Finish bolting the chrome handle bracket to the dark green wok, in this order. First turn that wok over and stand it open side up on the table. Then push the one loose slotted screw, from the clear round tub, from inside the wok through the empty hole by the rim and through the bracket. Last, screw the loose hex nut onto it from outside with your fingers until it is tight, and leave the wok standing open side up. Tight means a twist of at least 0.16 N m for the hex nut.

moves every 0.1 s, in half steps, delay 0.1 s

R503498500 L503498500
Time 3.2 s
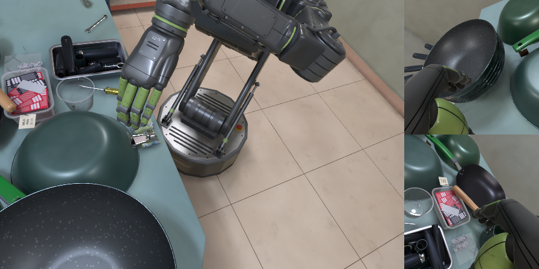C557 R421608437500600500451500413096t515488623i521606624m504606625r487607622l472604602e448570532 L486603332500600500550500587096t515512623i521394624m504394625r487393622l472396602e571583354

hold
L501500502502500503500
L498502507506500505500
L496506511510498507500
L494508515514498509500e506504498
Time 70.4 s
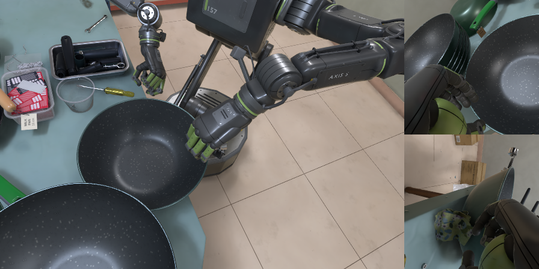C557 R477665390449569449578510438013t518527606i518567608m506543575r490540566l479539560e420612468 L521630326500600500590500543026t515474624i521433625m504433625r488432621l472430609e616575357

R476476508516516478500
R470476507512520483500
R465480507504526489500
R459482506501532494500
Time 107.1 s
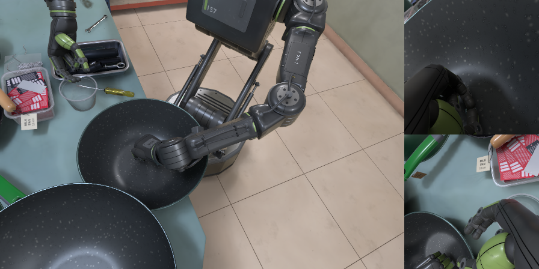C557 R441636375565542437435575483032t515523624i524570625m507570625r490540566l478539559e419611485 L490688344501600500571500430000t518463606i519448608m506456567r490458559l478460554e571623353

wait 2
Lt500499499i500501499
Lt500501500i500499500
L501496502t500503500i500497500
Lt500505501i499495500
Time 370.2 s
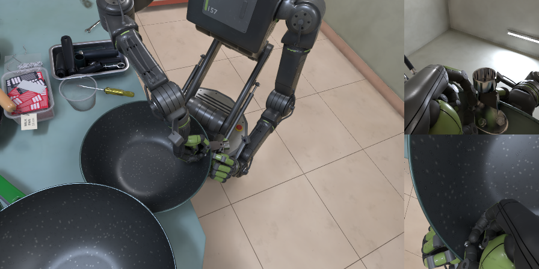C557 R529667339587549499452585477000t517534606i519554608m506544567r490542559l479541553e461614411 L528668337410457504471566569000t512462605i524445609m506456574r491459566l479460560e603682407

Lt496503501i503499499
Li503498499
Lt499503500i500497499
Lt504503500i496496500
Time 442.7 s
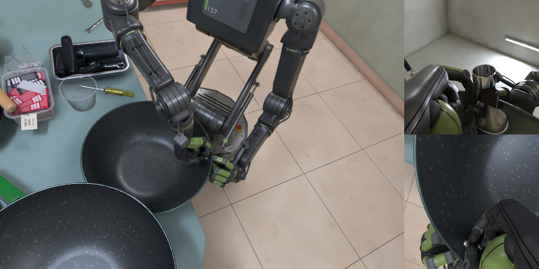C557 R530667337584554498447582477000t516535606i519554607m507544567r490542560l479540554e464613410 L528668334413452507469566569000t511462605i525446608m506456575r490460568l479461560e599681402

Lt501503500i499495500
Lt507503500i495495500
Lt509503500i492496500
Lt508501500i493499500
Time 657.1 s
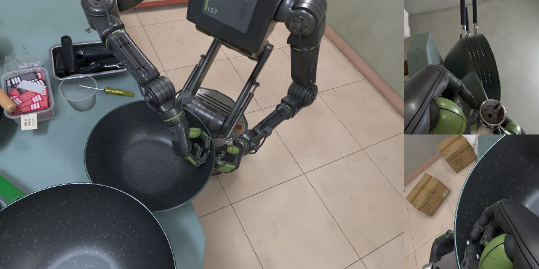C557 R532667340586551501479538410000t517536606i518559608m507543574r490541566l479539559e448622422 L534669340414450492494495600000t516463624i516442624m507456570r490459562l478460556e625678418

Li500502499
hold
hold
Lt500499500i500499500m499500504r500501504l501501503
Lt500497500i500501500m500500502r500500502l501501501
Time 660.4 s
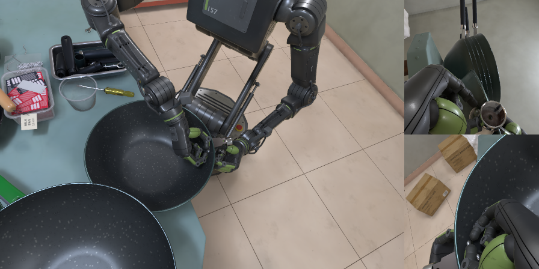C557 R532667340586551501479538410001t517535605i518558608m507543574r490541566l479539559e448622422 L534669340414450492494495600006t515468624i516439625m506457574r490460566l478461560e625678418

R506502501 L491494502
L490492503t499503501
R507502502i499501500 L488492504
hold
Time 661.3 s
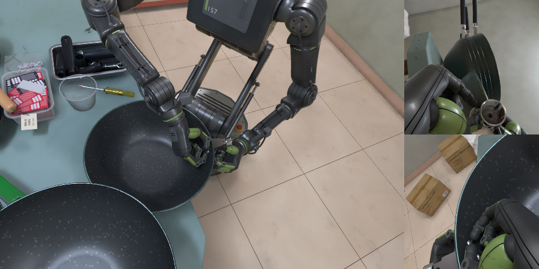C557 R531667340586551501479538410000t517535605i518557608m507543574r490541566l479539559e448622421 L534669340414450492494495600004t516467625i516439625m506457574r490460566l478461560e625678418

Rt500502500i500499499
Rt501507497i501494496m500500498r500500498l500500498
Rt502513494i503489493m500500497r500500497l501500497
Rt502515493i503486491m500500497
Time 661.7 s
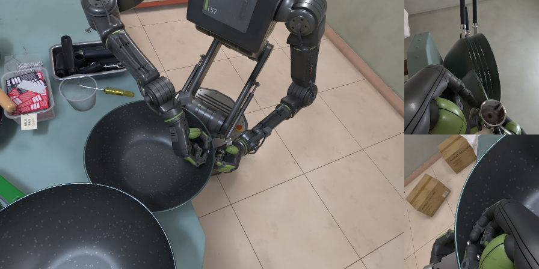C557 R532667340586551501478538410000t517535605i519557608m507543573r490541565l479539558e448622421 L534669340414450492494495600005t516467624i516439625m506457574r490460566l478461560e625678418

R512504503m500500497r500500497l501501497 Lt498506501i500504500
Rm500500497r500500497 Lt499504501
Rt505515493m500500497l500500498 Lt499502501i500504500
Rt507515492m500500497r500500497l500500498 Lt500502501i501505500
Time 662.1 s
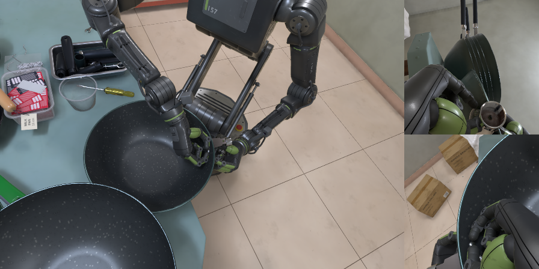C557 R532666340586551501478538410000t514536605i520557608m507544569r491540561l479540555e448622421 L534670340414450492494495600005t515469624i516441626m506457574r490460566l478461560e625678418

Li501506500
Rm500500497r499500497l500501498 Li501507499
Lt500494499i501509498
Rm500500497r500501498l500501498 Lt500492498i501510496m500500499r500500499l501500499
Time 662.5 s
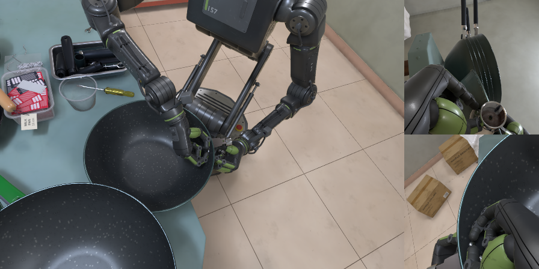C557 R532666340586551500478537410000t514535605i519557608m507544566r490540558l479540553e448622421 L534670340414450491493495600004t515469624i516443627m506457574r490460566l478461560e625678419

Lm500500498r500500498l501499498
R511512504 L488490504m500500497
R512512506m500501499r500501499l500501500 L487490502
R515514506t504515492 L484488502
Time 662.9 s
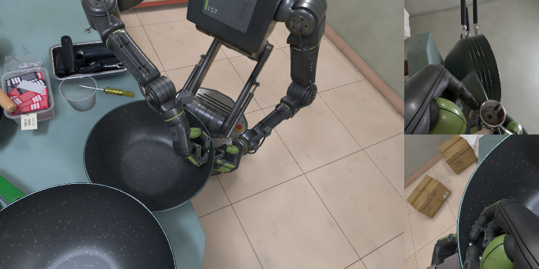C557 R532666340586551500478537410000t515535605i519557608m507544564r490541557l479541551e448622421 L534669340414450492493495600003t515468624i516444626m506456572r490460564l479460558e625678418

R518516507 L481486502
Rr499501499
hold
hold
R517518510 L482486503
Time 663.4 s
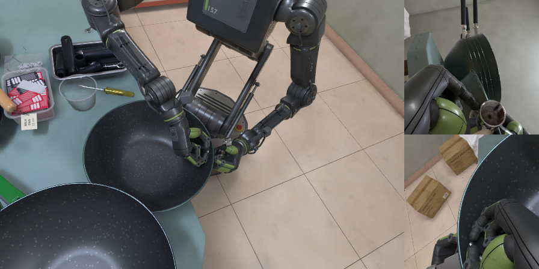C557 R532666339586551500478537410000t515535605i519557608m507545563r490543556l478542551e448622421 L534669340414450492493495600003t515468624i516444626m506456571r490460564l479460558e624678418

hold
R514520509
L482486503
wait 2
R512516509t502508497i501492496 L487488502
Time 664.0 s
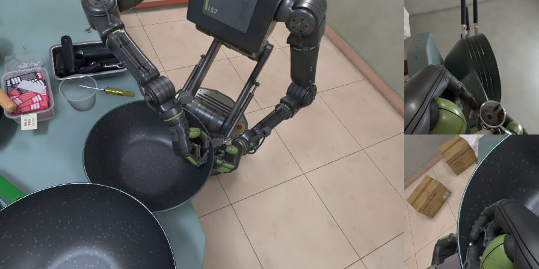C557 R532666340586551500478537410000t515535605i519557608m507545563r490543556l478542551e448622421 L533669340414450492494495600003t515468624i516444626m506457571r490460564l479460558e624678418

R509514508t500501500i500499500 L492490503
R505510506t500499500i500501500 L495492504
R504506505 L500494503
R502504503 L500496503
Li501506498r500499499l500500499
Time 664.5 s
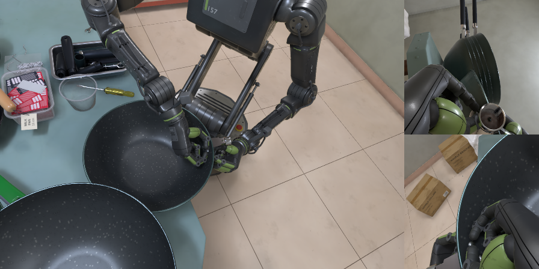C557 R532666340586551501479538410002t515535605i519558607m507545563r490543556l478542551e448622422 L534669340414450492494495600000t515465623i516447625m506457571r490460564l479460558e625678418

hold
hold
hold
hold
hold
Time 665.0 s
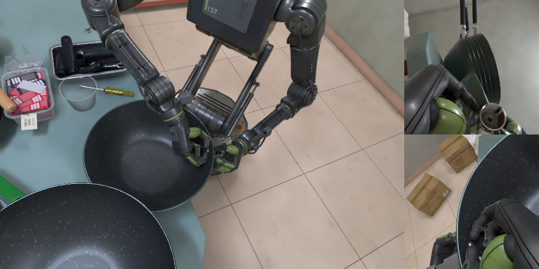C557 R532666340586551501479538410002t515534605i519558607m507545563r490543556l478542551e448622422 L534669340414450492494495600000t515465623i517447625m506457571r490459563l479460557e625678418

Rt499501500
hold
Ri500500501
hold
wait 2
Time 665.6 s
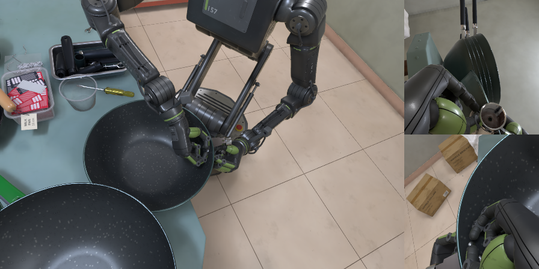C557 R532666340586551501479538410001t515535605i519558608m507545563r490543556l478542551e448622422 L534669340414450492494495600000t515465623i516447625m506457571r490459563l479460557e625678418

Rt498500499
Ri499499500
hold
hold
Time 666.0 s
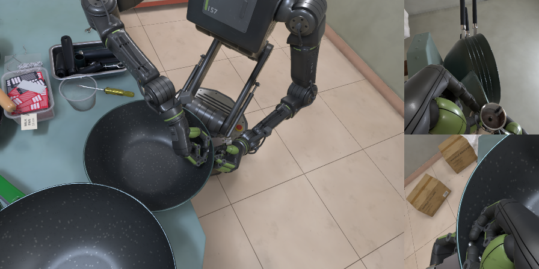C557 R532666340586551501479538410002t515534605i519557608m507545563r490543556l478542551e448622422 L534669340414450492494495600000t515465623i517447625m506457571r490459563l479460557e625678418

hold
Rt499501500
Ri500501501
Ri500501500
Ri501501500
hold
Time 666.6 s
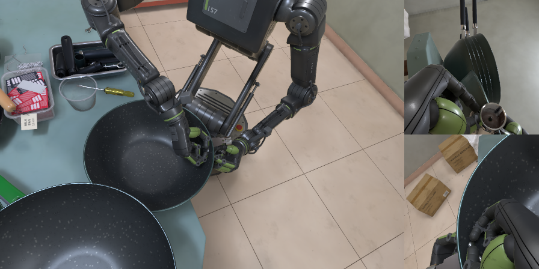C557 R532666340586551501479538410001t514535605i519557607m507545563r490543556l478542551e448622421 L534669340414450492494495600000t515465623i517447625m506457571r490459563l479460557e625678418

hold
hold
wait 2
Rt500500499i500501501
hold
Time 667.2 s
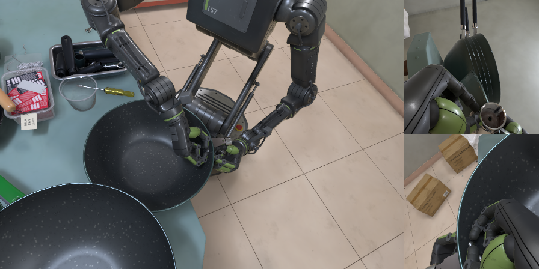C557 R532666340586551501479538410001t514535605i520558607m507545563r490543556l478542551e448622421 L534669340414450492494495600000t515464623i517447625m506457571r490459563l479460557e625678418

hold
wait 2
Rt500500501i499501501
hold
hold
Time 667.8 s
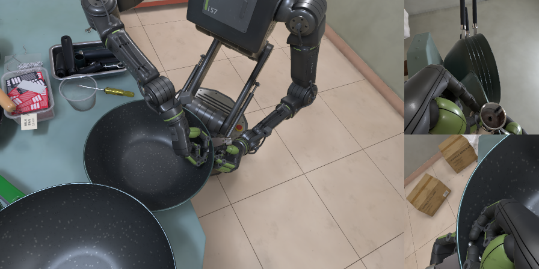C557 R532666340586551501479538410001t515535604i519558607m507545563r490543556l478542551e448622422 L534669340414450492494495600000t515464623i517447625m506457571r490459563l479460557e625678418

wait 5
Rt499499501
hold
hold
hold
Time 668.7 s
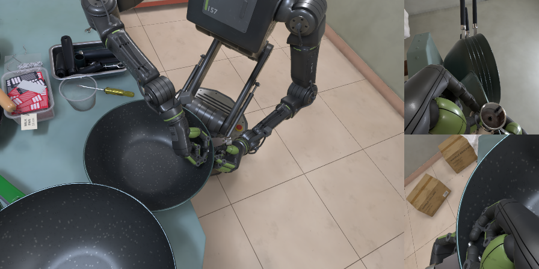C557 R532666340586551501479538410002t515535605i519558608m507545563r490543556l478542551e448622422 L534669340414450492494495600000t515464623i517447625m506457571r490459563l479460557e625678418

hold
Ri501501502
hold
Rt500500501
Ri500501501
L497496502497500500500
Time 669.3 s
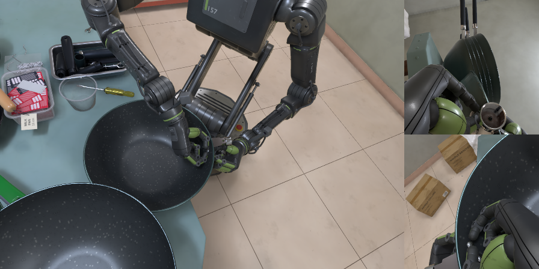C557 R531666340586551501478538410002t515535605i520557608m507545563r490543556l478542551e448622422 L534669340414450492494495600000t515464623i517447625m506457571r490459563l479460557e625678418

R502502503 L496496505486494498500
L496496505476486498500
Ri499501500 L495496504470482497500t501497499
L495496504468482497500
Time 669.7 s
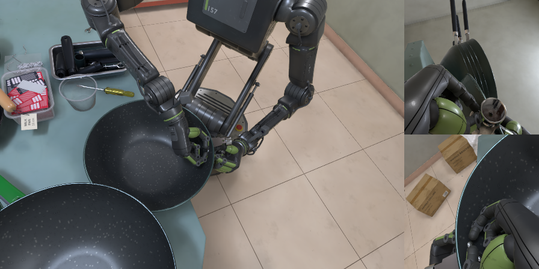C557 R531666340586551501479538410001t514535605i520558608m507545563r490543556l478542551e448622422 L534669340414450492487507599000t515464623i517448625m506457571r490459563l479460557e622679419

L497496502466482498500
Rt500499500 L497496502466482498500
R501502502 L495496504468482497500
L495496504468482497500t500497499i501505498
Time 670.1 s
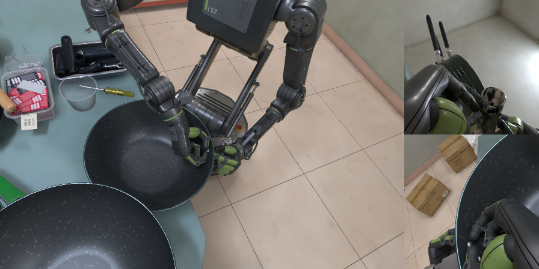C557 R531667340586551501479538410002t515535605i519558608m507545563r490543556l478542551e448622422 L534669340414449493474531591000t516464623i517448625m506457571r490459563l479460557e615681418

L495496504466482498500t499496499
L495496504468482497500m500500499
L497498502468482497500t499497499i500502500
Rt500501500 L497498502469482499500
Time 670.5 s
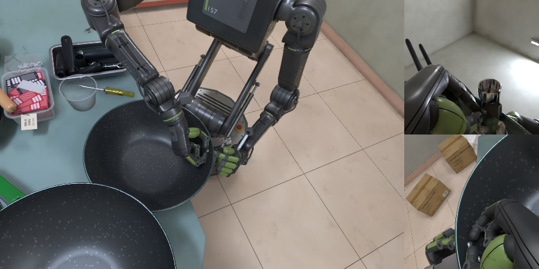C557 R531667340586551501479538410002t515534605i519558608m507545563r490543556l478542551e448622422 L534669340414449493463552577000t516463623i517450624m506457571r490459563l479460557e609683415

L497498502480488500500
Ri500500499 Li501504499
Lt500496499i501506498
Lt500495499i501507498
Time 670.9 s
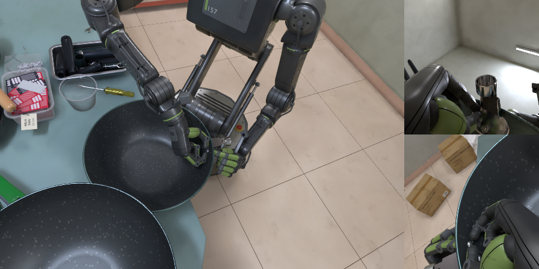C557 R531667340586551501479538410001t515535605i519558607m507545563r490543556l478542551e448622422 L534669341415448493457561567000t515463623i517450625m506457570r490459563l479460557e604683412

L497498502i501506498r500500499
R500500503i500500501 Lt500499499i500502499r500500499
R497498502t500499501 L498500501t500502500i500498500r500500501
L503502500503504498500t500504500i500496500r500500501
L508502501509510496500t500506500i500495500
L511504502512514493500t500512501i499482500m500500502r500500501l500500501
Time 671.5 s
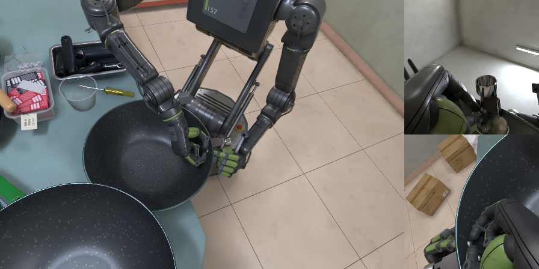C557 R531667340586551501479538410002t515535605i519558608m507545563r490543556l478542551e448622422 L534669340414449494459560568000t515464623i517448625m506457570r491459563l479460557e605683412

L514504502514514495500t500509501i498484500r500500502l500500502
L510502503508510497500m500500502
L501500502502504499500t500502501i499497501m500500502
Rt500500499 L498498501r500501501l500501501
